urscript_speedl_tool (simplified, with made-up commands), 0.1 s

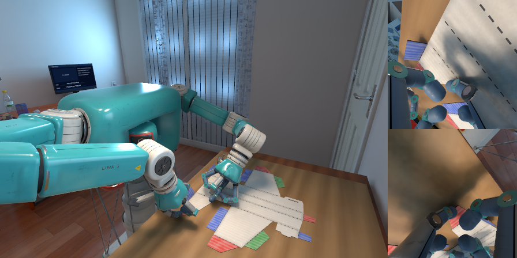R -51 398 433, 19 93 30, 49 -36 80, 7, tips 0 -1 124, 19 0 91, 0 19 91, -19 0 91. L 43 401 488, -56 77 -31, 37 57 73, 3, tips 0 -3 122, 19 0 91, 0 -19 91, -19 0 91. Base. Camera 1220, -1 34 94, 100 3 0

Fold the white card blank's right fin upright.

right: speedl(in_tool([-0.003, 0.025, -0.044, -0.35, -0.01, 0.03]), a=5)
right: rq_move(255)
right: set_thumb([0.000, 0.000, 0.000])
right: set_index([0.000, 0.000, 0.000])
right: set_middle([0.000, 0.000, 0.000])
right: set_ring([0.000, 0.000, 0.000])
left: speedl(in_tool([0.000, 0.000, 0.000, 0.00, 0.00, 0.00]), a=5)
left: rq_move(205)
left: set_thumb([0.000, 0.012, 0.011])
left: set_index([0.000, 0.000, 0.000])
left: set_middle([0.000, 0.000, 0.000])
left: set_ring([0.000, 0.000, 0.000])
set_base([0.000, 0.000, 0.00])
